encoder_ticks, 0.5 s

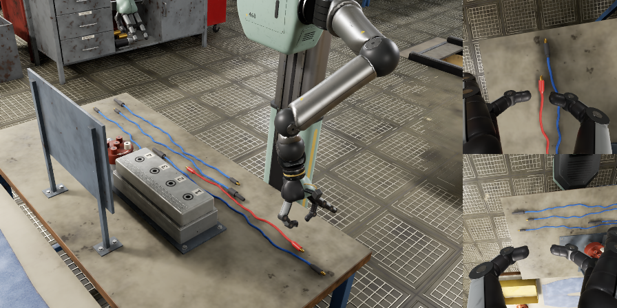R joints -8 125 -2 117 -63 25 35, 401 -473 1221, 0 0 -100, 0 100 0, 31, tips 0 -26 129, 23 102 129, 0 23 130, -23 102 129. L joints 90 63 -124 92 -66 -17 -70, 453 524 960, -2 32 -95, 98 -18 -8, 26, tips 0 23 129, 23 -101 130, 0 -21 130, -23 -101 130. Torso joints 920. Base. Camera 1306 1122 1838, -58 -61 -54, -75 66 5
1963,3465,2020,3381,1326,2335,2444,31,0,-26,129,23,102,129,0,23,130,-23,102,129,3072,2761,635,3099,1293,1852,1251,26,0,23,129,23,-101,130,0,-21,130,-23,-101,130,920,0,0,2048

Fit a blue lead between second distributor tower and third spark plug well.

1963,3465,2020,3382,1327,2333,2444,31,0,-25,129,23,102,129,0,24,130,-23,102,129,2949,2702,674,2824,1361,1920,1205,27,0,23,129,23,-102,129,0,-21,131,-23,-102,129,921,0,0,2048
